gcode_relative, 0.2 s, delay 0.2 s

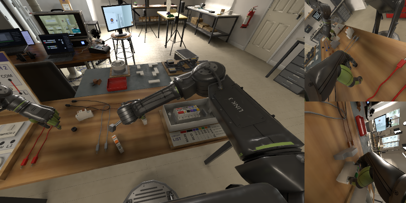R 481 -11 60, 16 -48 -86, 95 31 0, 24, tips 15 19 124, 14 73 125, 7 43 69, -10 40 61, -21 40 55. L 457 430 75, 0 1 -100, 25 97 1, 28, tips 15 -17 124, 15 -77 125, 6 -44 74, -10 -40 66, -21 -39 60. Camera 103 -10 556, 68 -11 -73, -16 -99 0

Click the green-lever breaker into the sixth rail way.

T1 G91 G1 X0.8 Y0.0 Z28.2 A0.0 B0.0 C0.0 S8.9
T1 M100 (middle) 0.0 0.0 -1.8
T1 M100 (ring) 0.1 0.9 -1.3
T1 M100 (little) -0.3 0.8 -1.1
T2 G91 G1 X0.0 Y0.0 Z0.0 A0.0 B0.0 C0.0 S28.7
